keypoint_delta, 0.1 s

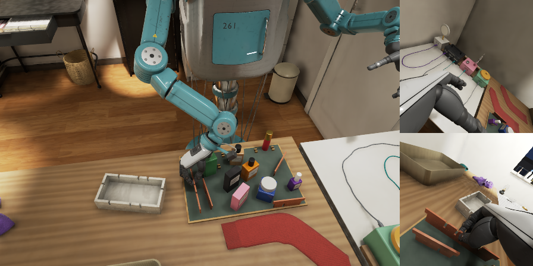R -17 741 470, 4 98 -21, -98 0 -17, 0, tips 16 41 124, 23 54 125, 5 54 125. L 586 494 683, -73 41 -55, -69 -44 58, 96, tips 15 12 123, 21 -106 124, 4 -106 125. Base. Camera 802, 0 74 68, 100 0 0

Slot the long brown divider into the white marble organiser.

R494470500500500501500500500t505531484i496480490m500488494 L500500500 B500500500
